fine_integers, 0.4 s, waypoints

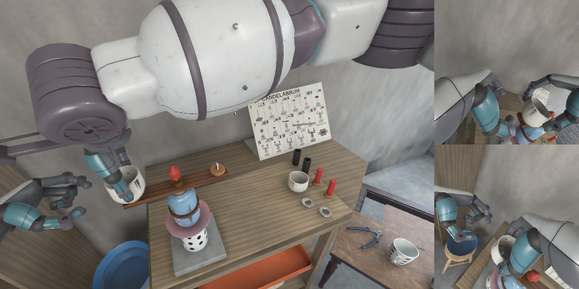R 749 163 357, -1 0 -100, 99 -12 -1, 63, tips 21 16 153, 34 99 154, 9 100 154. L 793 251 327, -25 -90 -37, -96 27 -1, 36, tips 23 -19 142, 23 -97 143, 9 -54 93. Camera 374 142 652, 69 -41 -59, -57 -82 -10
74875,16343,35745,-23447,-20722,132,6339,2071,1581,15327,3377,9916,15444,920,10004,15404,79340,25101,32695,12371,-16352,8460,3612,2277,-1907,14176,2306,-9696,14305,860,-5421,9263

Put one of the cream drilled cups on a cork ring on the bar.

74861,16343,35780,-23447,-20731,120,6516,2068,1458,15328,3389,10020,15443,922,10111,15406,79286,25115,32718,12368,-16358,8467,3631,2270,-1898,14174,2309,-9691,14311,862,-5424,9275
